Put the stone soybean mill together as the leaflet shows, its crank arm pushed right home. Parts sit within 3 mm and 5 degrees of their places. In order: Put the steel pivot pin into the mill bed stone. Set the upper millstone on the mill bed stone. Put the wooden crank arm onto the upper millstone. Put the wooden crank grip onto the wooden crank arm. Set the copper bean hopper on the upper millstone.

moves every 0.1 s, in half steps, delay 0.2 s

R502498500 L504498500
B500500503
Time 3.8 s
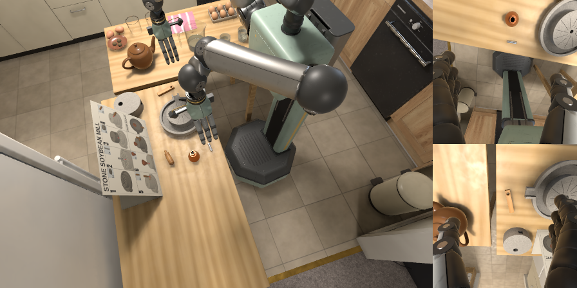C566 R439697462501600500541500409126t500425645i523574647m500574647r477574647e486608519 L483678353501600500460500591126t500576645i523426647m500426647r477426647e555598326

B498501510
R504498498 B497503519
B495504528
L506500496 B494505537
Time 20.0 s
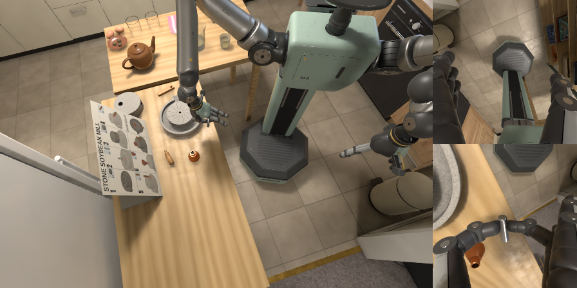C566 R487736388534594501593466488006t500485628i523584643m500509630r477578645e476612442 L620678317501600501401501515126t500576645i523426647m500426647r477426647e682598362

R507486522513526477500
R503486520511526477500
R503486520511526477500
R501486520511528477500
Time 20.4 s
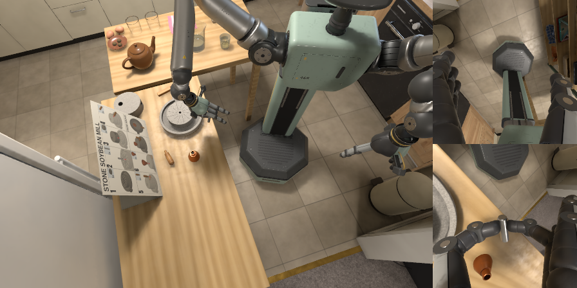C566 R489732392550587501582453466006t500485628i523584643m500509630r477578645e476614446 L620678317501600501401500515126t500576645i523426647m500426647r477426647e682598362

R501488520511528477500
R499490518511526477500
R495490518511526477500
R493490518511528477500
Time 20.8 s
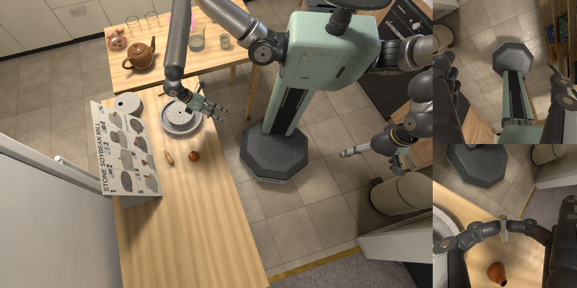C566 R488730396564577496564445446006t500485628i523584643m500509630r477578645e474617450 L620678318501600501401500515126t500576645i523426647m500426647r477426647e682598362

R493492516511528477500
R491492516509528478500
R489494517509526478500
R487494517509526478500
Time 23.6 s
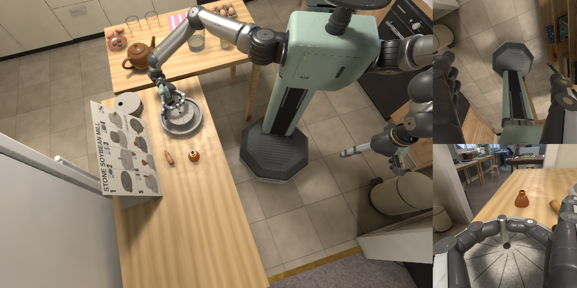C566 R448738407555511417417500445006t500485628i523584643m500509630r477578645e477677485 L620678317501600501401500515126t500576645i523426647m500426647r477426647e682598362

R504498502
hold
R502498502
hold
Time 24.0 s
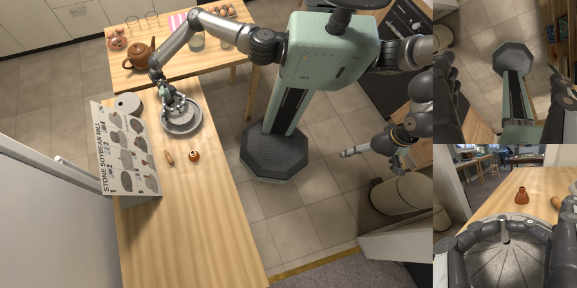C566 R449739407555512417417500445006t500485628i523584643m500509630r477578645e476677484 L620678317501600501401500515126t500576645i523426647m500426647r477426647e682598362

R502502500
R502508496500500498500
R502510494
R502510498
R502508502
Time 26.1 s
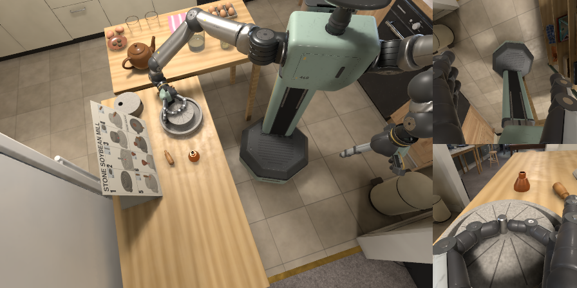C566 R448746406554522419417501444009t500484628i523584643m500510631r477581643e475677483 L620678317501600501401500515126t500576645i523426647m500426647r477426647e682598362

Rt500492500i500511493m500510500r500508496
Rt500494500i500512492r500515491
Rt500498501i500510493r500517489
Ri500506495
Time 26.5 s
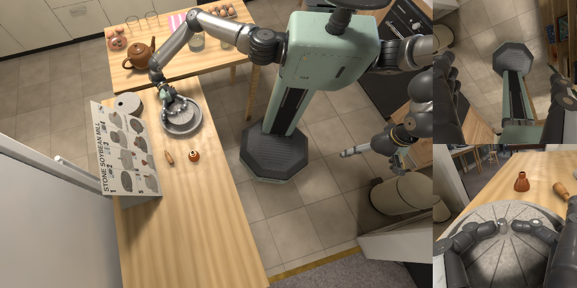C566 R448746406554522419417501444024t500477628i523594636m500519630r477593637e475677483 L620678317501600501401500515126t500576645i523426647m500426647r477426647e682598362

Ri500505496
R500488506r500503498
R496472510
R491454518i500504496
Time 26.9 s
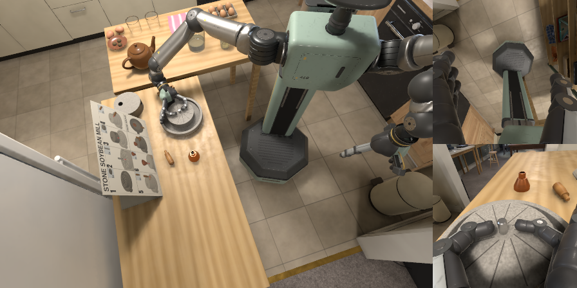C566 R448744406554522419417501445025t500477629i523599632m500521630r477602630e475677483 L620678317501600501401500515126t500576645i523426647m500426647r477426647e682598362

R487436525r500501499
R487434525i500503497
R491448520
R495468512
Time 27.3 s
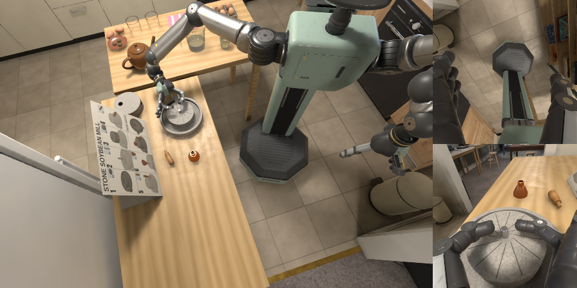C566 R445732411554522419417501445025t500478629i523599632m500521630r477601631e477669486 L620678318501600501401500515126t500576645i523426647m500426647r477426647e682598362

hold
Ri500504496
hold
hold
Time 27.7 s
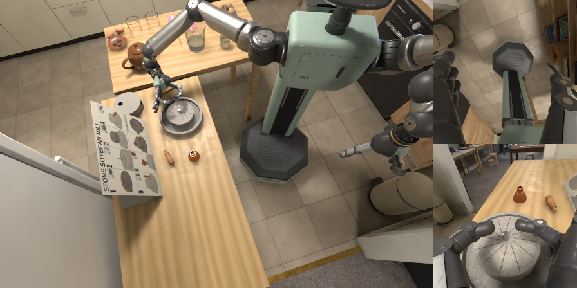C566 R444730412554522419417501444025t500478629i523600632m500521630r477601631e477666486 L620678317501600501401500515126t500576645i523426647m500426647r477426647e682598362

R504494502 L504494502
R504482502e502482502 L504482502e498484500
R502466502e502466502 L502466502e498466498
R502452504e500456500 L502454502e496456500
R502448502e502456502 L502450504e496456502
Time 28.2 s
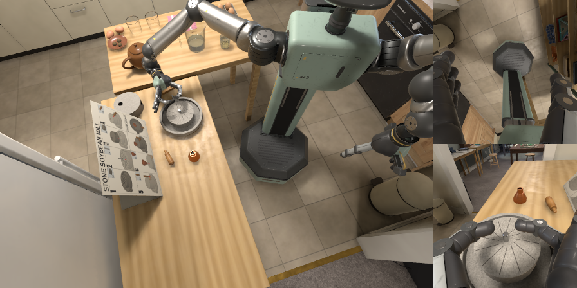C566 R444727412554522419417501444025t500478629i523600632m500521630r477601631e477662486 L620675317501600501401500515126t500576645i523426647m500426647r477426647e682594363

R502450502e500458500 L502452502e496456502
R502458502e498462498 L502458502e498460500
R502460500e498462498 L502460502e498460498
R504462502e498462498 L504462502e500460498
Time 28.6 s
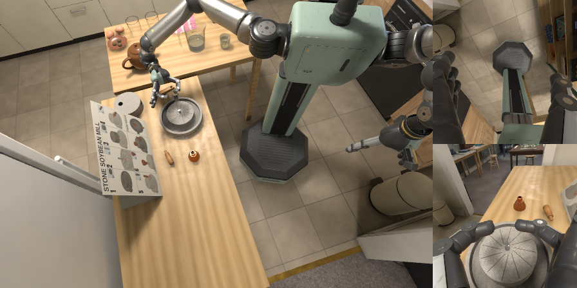C566 R444715412554522419417501445025t500478629i523600632m500521630r477601631e478653487 L620664318501600501401500515126t500576645i523426647m500426647r477426647e681585363

R504468502e496466496 L504470502e502464494
R502484502e496482496 Le500480494
hold
hold
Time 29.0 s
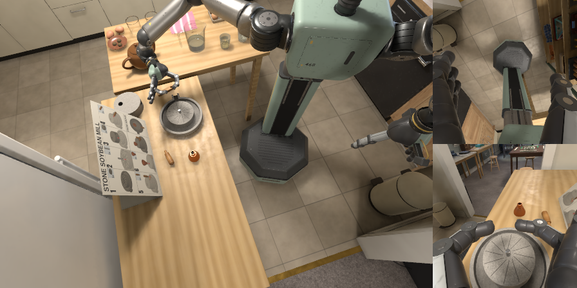C566 R444709412554522419417501444025t500478629i523600632m500521630r477601631e477646486 L620658318501600501401500515126t500576645i523426647m500426647r477426647e682578362

hold
hold
hold
B503493500
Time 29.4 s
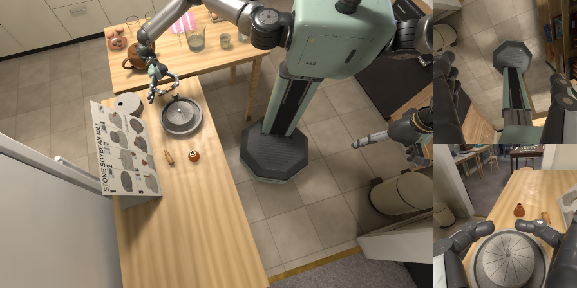C566 R444710412554522419417501444025t500478629i523600632m500521630r477601631e477646486 L620658317501600501401501515126t500576645i523426647m500426647r477426647e682578362

B509481500
B516468501
B521458501
B523454501
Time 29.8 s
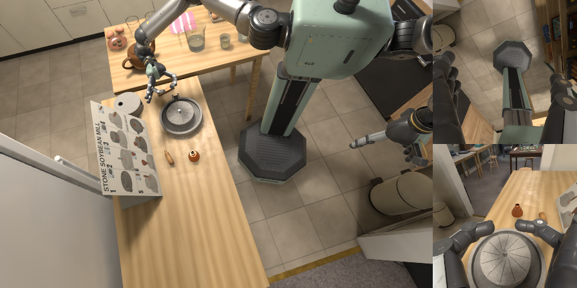C566 R435708409554522419417500444025t500478629i523600632m500521630r477601631e469646484 L611658315500600501401500515126t500576645i523426647m500426647r477426647e674578360

B522455500
B520460500
B514472500
B507486501
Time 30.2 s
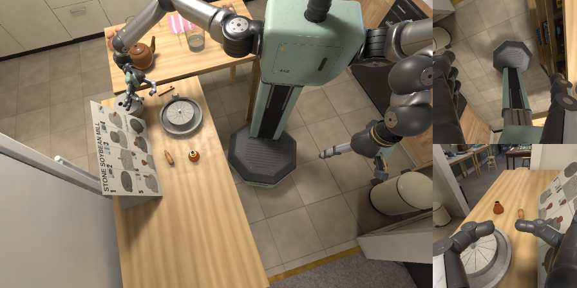C566 R412710401555521419417502444025t500478629i523600632m500521630r477601631e448646477 L588658307501600501401501515126t500576645i523426647m500426647r477426647e653578353

hold
hold
hold
hold
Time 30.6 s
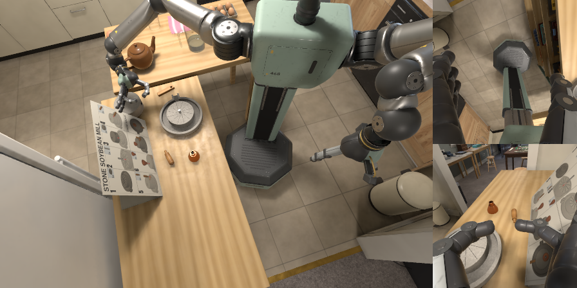C566 R413709402555522419417501444025t500478629i523600632m500521630r477601631e445646477 L590658308500600501401500515126t500576645i523426647m500426647r477426647e651578353

hold
hold
hold
hold
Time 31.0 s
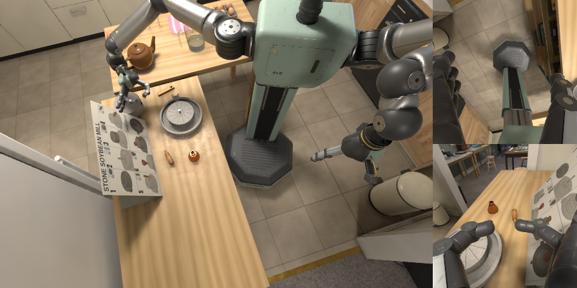C566 R411710401555522419417501444025t500478629i523600632m500521630r477601631e444646475 L587658307501600501401501515126t500576645i523426647m500426647r477426647e649578352

hold
Ri500502498
Rt500498503i500501499m500503503r500500499
Rt500486512i500495504m500515512r500493505
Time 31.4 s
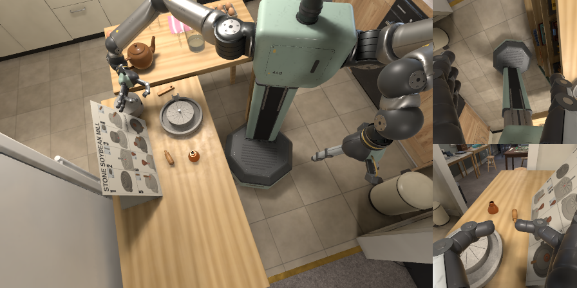C566 R412709401555522419417501444025t500477629i523599632m500521631r477601631e445646476 L588658307501600501401500515126t500576645i523426647m500426647r477426647e650578352

Rt500469517i500487509m500534517r500484511
Rt500454513i500480512m500543513r500479512
Rt500461505i500485508m500537504r500484508
Rt500475499i500494502r500493502
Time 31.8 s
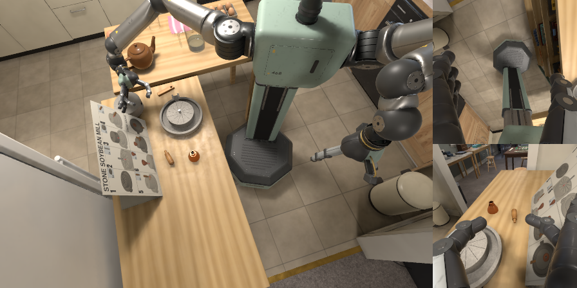C566 R412710401555522419417501444084t500451646i523584643m500552648r477583644e445646476 L588658307501600501401501515126t500576645i523426647m500426647r477426647e649578352

Rt500488497m500509498
hold
Rt500498499i500498499r500501498
R502498502500498504500t500503500i500494501m500497500r500496500
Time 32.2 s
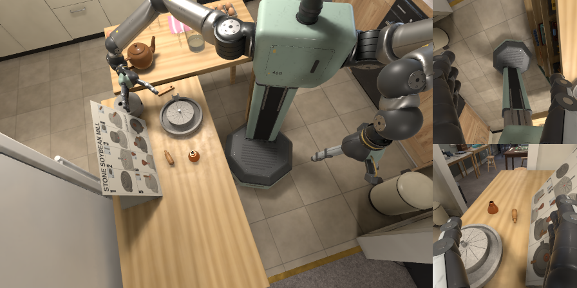C566 R412710401555522419417501444126t500426645i523577646m500573647r477574647e445646476 L588658307501600501401501515126t500576645i523426647m500426647r477426647e649578352

R502500502500494510500t500507500i500491501m500493500r500492500
R504502500499488518500t500510500i500490500m500490500r500490500
R502504498499482526500t500510500i500489500m500490500r500490500
R502506498499480530500t500508500i500491500m500496500r500496500
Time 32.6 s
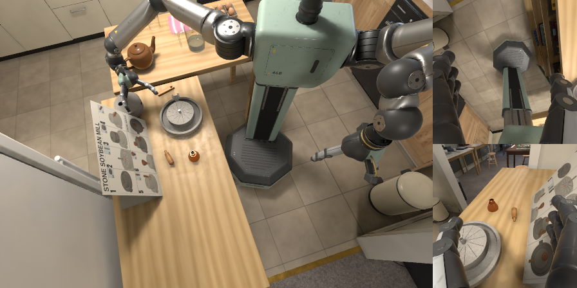C566 R412710401558527423421493439113t500434646i523565647m500564647r477565647e443643474 L588658307501600501401500515126t500576645i523426647m500426647r477426647e650578352

R502506498499480532500i500496500m500496500r500496500
R502504500499478532500t500501500i500501500m500501500r500499500
R502504502499478530500t500501501i500498500m500496500r500495500
R502506500499480530500t500497499i500499500m500499500r500499500
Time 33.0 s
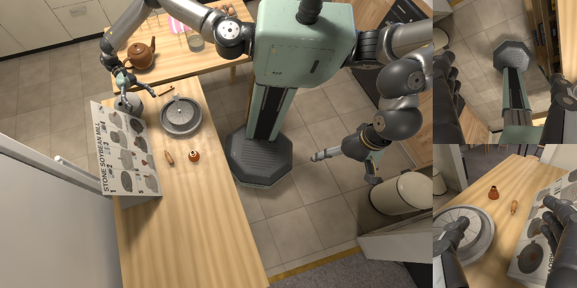C566 R412712401561541432436475427104t500439646i523560647m500561647r477560647e440634468 L588658307501600501401501515126t500576645i523426647m500426647r477426647e650578352

R502506500499480532500t500501499i500498500m500497500r500498500
R502504502499478532500t500504500r500498500
R502504502499478530500t500514501i500494501m500494501r500493501
R500506504497476530500t500501500i500499500m500499500r500499500
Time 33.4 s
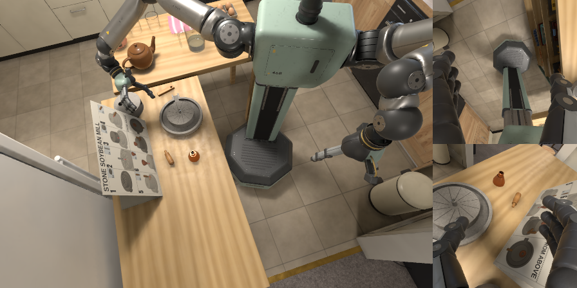C566 R412715401560555442456462419100t500440646i523558647m500558647r477557647e439626463 L588658307501600501401501515126t500576645i523426647m500426647r477426647e650578353

R498506504497476528500t500505500i500497500m500497500r500497500
R498506506497476528500t500495499i500502499m500502499r500503499
R498506508497476528500
R498506508495474528500
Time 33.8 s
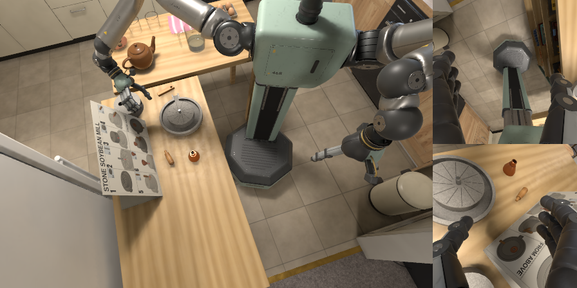C566 R411717402558565450478454414093t500445646i523555647m500555647r477555647e438619458 L588658307501600501401501515126t500576645i523426647m500426647r477426647e650578353

R498506510495474526500
R496506510497472526500
R497506512497472526500
R495508514495472526500
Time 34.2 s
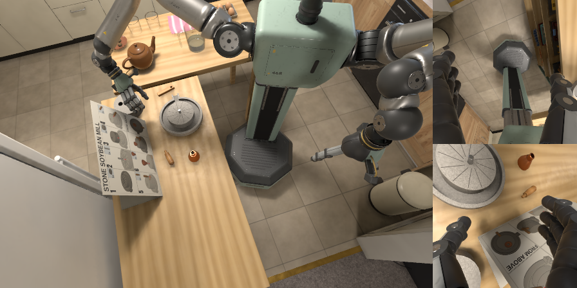C566 R410719404553574459506449414099t500441645i523557647m500557647r477557646e438612453 L588658307501600501401501515126t500576645i523426647m500426647r477426647e650578353

R495508514495472524500
R495506514495472522500
R493506516497470522500
R491508516497470524500
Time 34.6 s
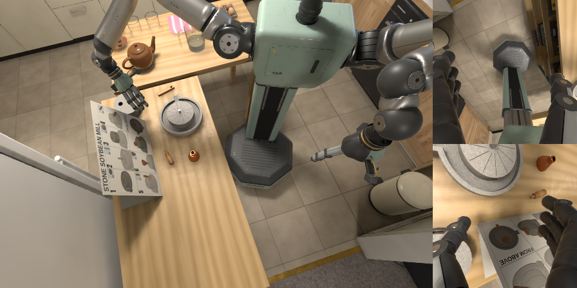C566 R408721407546583468537450422099t500441645i523557647m500557647r477557646e439607448 L588658307501600501401501515126t500576645i523426647m500426647r477426647e650578353

R491508514497470522500
R489508517497470522500
R487508517499470522500
R485508517499470522500
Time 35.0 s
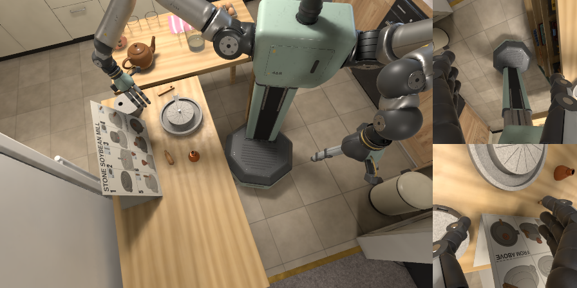C566 R405723410539589475559455432099t500441645i523557647m500557647r477557646e439603443 L588658307501600501401500515126t500576645i523426647m500426647r477426647e650578353

R485508517501470522500
R483508517501470522500
R483510517501470522500
R483510517503470520500
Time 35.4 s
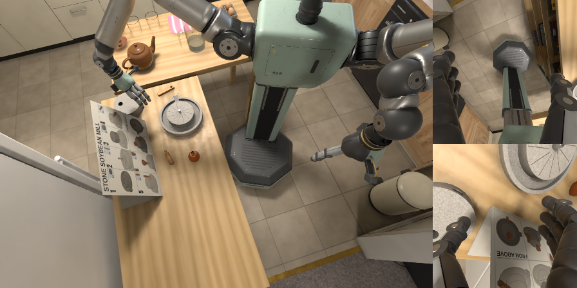C566 R400726414527595484581468451099t500441645i523557647m500557647r477557646e439600438 L588658307501600501401500515126t500576645i523426647m500426647r477426647e650578353

R481510517503468520500
R477510519503468522500e497494470
R477510519505468522500
R477510519505468522500
